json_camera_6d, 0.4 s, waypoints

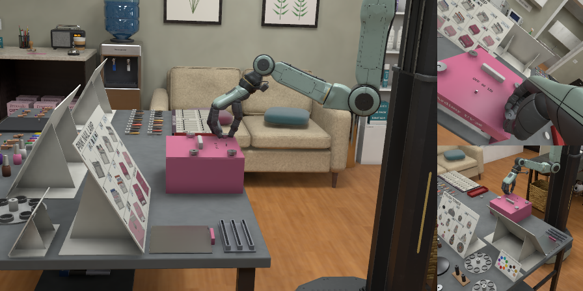R 22 -43 1768, -4 96 27, -100 -2 -8, 20, tips 15 36 148, 28 75 150, 6 76 149, -16 72 145. Base. Camera 577, 4 -96 -27
{"arm": {"position": [0.022, -0.043, 1.768], "rotation": [0.070, 0.275, -0.959, -0.997, -0.018, -0.078], "gripper": 0.020, "thumb": [0.015, 0.036, 0.148], "index": [0.028, 0.075, 0.150], "middle": [0.006, 0.076, 0.149], "ring": [-0.016, 0.072, 0.145]}, "base": [0.000, 0.000, 0.000]}

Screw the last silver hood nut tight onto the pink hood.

{"arm": {"position": [0.020, -0.040, 1.771], "rotation": [-0.174, 0.268, -0.948, -0.984, -0.087, 0.156], "gripper": 0.004, "thumb": [0.026, 0.056, 0.142], "index": [0.027, 0.065, 0.146], "middle": [0.006, 0.069, 0.147], "ring": [-0.016, 0.073, 0.145]}, "base": [0.000, 0.000, 0.000]}
